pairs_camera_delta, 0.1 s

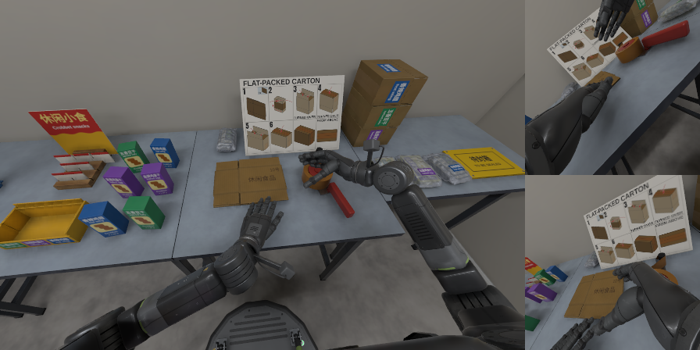R 128 -15 579, -87 33 36, 3 -71 71, 96, tips 15 -12 123, 21 106 124, 4 106 125, -13 107 122, -28 104 102. L 10 180 602, 13 42 90, -22 90 -38, 28, tips 55 -104 74, 27 -141 101, 5 -153 102, -17 -142 101, -39 -120 89. Base. Head -6 46. Camera 1373, 0 -66 -75

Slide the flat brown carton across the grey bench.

R: position x=-60 y=-8 z=+33 rotation rx=-0.4 ry=+4.0 rz=-15.2 index index_x=+0 index_y=+0 index_z=+0 middle middle_x=+0 middle_y=+0 middle_z=+0 ring ring_x=+0 ring_y=+0 ring_z=+0 little little_x=+0 little_y=+0 little_z=+0 | L: position x=+14 y=+22 z=+3 rotation rx=+2.8 ry=-1.4 rz=+2.7 grip=+1 thumb thumb_x=+1 thumb_y=+0 thumb_z=+0 index index_x=+0 index_y=-3 index_z=-4 middle middle_x=+0 middle_y=+0 middle_z=+0 ring ring_x=+0 ring_y=-3 ring_z=-5 little little_x=-1 little_y=-1 little_z=-2 | base forward=+0 left=+0 turn_left=+0.0
